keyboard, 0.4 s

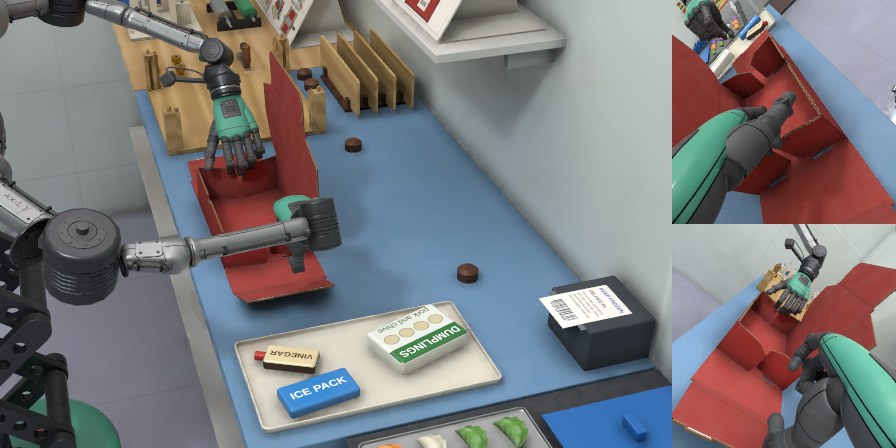R -86 878 1327, -8 93 36, -27 -37 89, 33, tips 16 13 109, 16 80 111, 6 44 74, -10 40 66, -22 39 60. L -209 924 1667, 5 100 -2, -30 3 95, 0, tips 64 -96 80, 22 -70 100, 5 -72 105, -13 -68 100, -31 -60 86. Base. Camera 975, -1 53 85, 100 1 0

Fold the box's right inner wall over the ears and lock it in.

R> d12 f49 s38 i2 q1 j2
